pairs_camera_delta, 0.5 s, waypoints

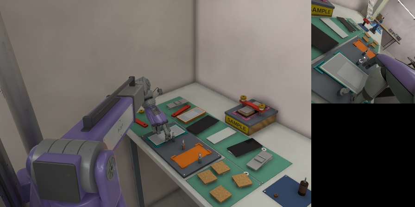R 27 133 1228, 7 87 50, 57 37 -73, 83, tips 15 -1 122, 23 96 121, 6 97 123, -9 31 78, -18 32 70. Base. Camera 766, -7 -86 -50

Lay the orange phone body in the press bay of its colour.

position x=+16 y=-55 z=-7 rotation rx=-1.5 ry=-17.3 rz=-9.8 grip=-2 thumb thumb_x=+0 thumb_y=+1 thumb_z=+0 index index_x=+0 index_y=-1 index_z=+0 middle middle_x=+0 middle_y=-1 middle_z=+0 ring ring_x=-1 ring_y=+0 ring_z=+0 little little_x=+0 little_y=+0 little_z=+1
